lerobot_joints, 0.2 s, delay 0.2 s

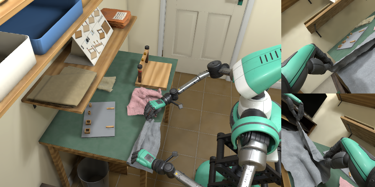R joints 65 48 -78 97 -19 1 84, 593 -30 75, 42 50 -75, 49 57 66, 0, tips 13 39 125, 20 51 126, 4 49 125, -13 47 122, -28 49 110. L joints 24 74 -34 112 -7 -10 76, 582 276 97, 59 -21 -78, -73 28 -62, 0, tips 12 -45 124, 21 -49 125, 4 -50 127, -13 -47 122, -28 -49 110. Torso joints 198. Base. Camera 360 1049 1286, 19 -71 -67, -97 -26 0
{"right_j1.pos": 65.3, "right_j2.pos": 48.4, "right_j3.pos": -78.3, "right_j4.pos": 97.3, "right_j5.pos": -19.0, "right_j6.pos": 0.5, "right_j7.pos": 84.2, "right_grip.pos": 0, "right_thumb_x.pos": 13.1, "right_thumb_y.pos": 39.0, "right_thumb_z.pos": 125.3, "right_index_x.pos": 19.9, "right_index_y.pos": 50.7, "right_index_z.pos": 125.7, "right_middle_x.pos": 4.1, "right_middle_y.pos": 48.7, "right_middle_z.pos": 125.1, "right_ring_x.pos": -12.5, "right_ring_y.pos": 47.0, "right_ring_z.pos": 121.8, "right_little_x.pos": -28.1, "right_little_y.pos": 48.9, "right_little_z.pos": 109.6, "left_j1.pos": 23.7, "left_j2.pos": 74.2, "left_j3.pos": -33.7, "left_j4.pos": 111.7, "left_j5.pos": -6.5, "left_j6.pos": -10.3, "left_j7.pos": 76.0, "left_grip.pos": 0, "left_thumb_x.pos": 12.3, "left_thumb_y.pos": -45.4, "left_thumb_z.pos": 123.6, "left_index_x.pos": 21.3, "left_index_y.pos": -49.0, "left_index_z.pos": 125.2, "left_middle_x.pos": 3.6, "left_middle_y.pos": -49.9, "left_middle_z.pos": 126.8, "left_ring_x.pos": -12.8, "left_ring_y.pos": -46.5, "left_ring_z.pos": 121.8, "left_little_x.pos": -28.1, "left_little_y.pos": -49.2, "left_little_z.pos": 109.6, "t1.pos": 197.7, "forward.pos": 0.0, "left.pos": 0.0, "turn_left.pos": 0.0}

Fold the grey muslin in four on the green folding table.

{"right_j1.pos": 57.7, "right_j2.pos": 49.3, "right_j3.pos": -72.2, "right_j4.pos": 99.3, "right_j5.pos": -20.9, "right_j6.pos": 2.0, "right_j7.pos": 81.6, "right_grip.pos": 0, "right_thumb_x.pos": 16.5, "right_thumb_y.pos": 60.9, "right_thumb_z.pos": 116.7, "right_index_x.pos": 19.5, "right_index_y.pos": 38.0, "right_index_z.pos": 120.9, "right_middle_x.pos": 4.2, "right_middle_y.pos": 44.4, "right_middle_z.pos": 123.0, "right_ring_x.pos": -12.5, "right_ring_y.pos": 47.5, "right_ring_z.pos": 121.7, "right_little_x.pos": -27.9, "right_little_y.pos": 49.6, "right_little_z.pos": 109.5, "left_j1.pos": 6.4, "left_j2.pos": 72.8, "left_j3.pos": -19.8, "left_j4.pos": 115.7, "left_j5.pos": -20.8, "left_j6.pos": -10.4, "left_j7.pos": 86.0, "left_grip.pos": 0, "left_thumb_x.pos": 16.8, "left_thumb_y.pos": -60.2, "left_thumb_z.pos": 117.2, "left_index_x.pos": 19.9, "left_index_y.pos": -39.2, "left_index_z.pos": 121.2, "left_middle_x.pos": 4.6, "left_middle_y.pos": -41.8, "left_middle_z.pos": 122.5, "left_ring_x.pos": -12.8, "left_ring_y.pos": -47.2, "left_ring_z.pos": 121.8, "left_little_x.pos": -27.9, "left_little_y.pos": -50.0, "left_little_z.pos": 109.5, "t1.pos": 197.4, "forward.pos": -0.1, "left.pos": 0.0, "turn_left.pos": 0.0}
